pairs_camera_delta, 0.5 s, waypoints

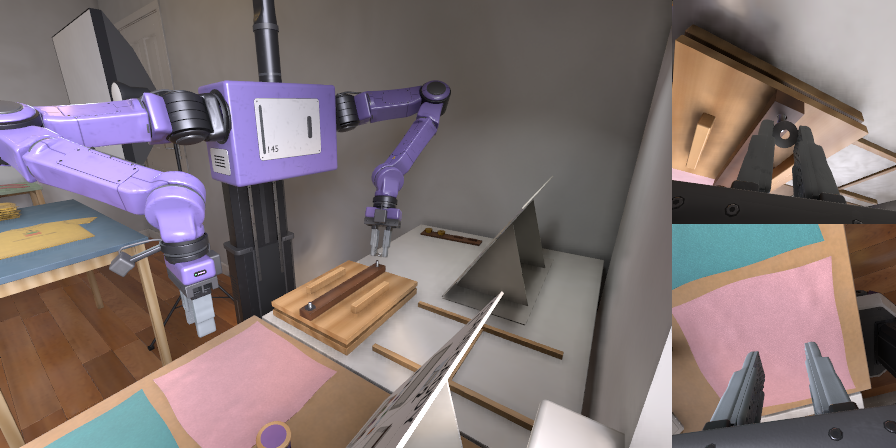R -232 165 556, 4 95 32, -67 -22 71, 40. L 121 79 903, -12 99 -9, 94 8 -34, 21. Base. Camera 1239, -3 -95 -32

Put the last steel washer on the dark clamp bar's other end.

R: position x=+0 y=+1 z=+0 rotation rx=+0.1 ry=+0.0 rz=+0.0 | L: position x=-6 y=-5 z=-14 rotation rx=+20.6 ry=+1.9 rz=-7.6 grip=-21 | base forward=+0 left=+0 turn_left=+0.0
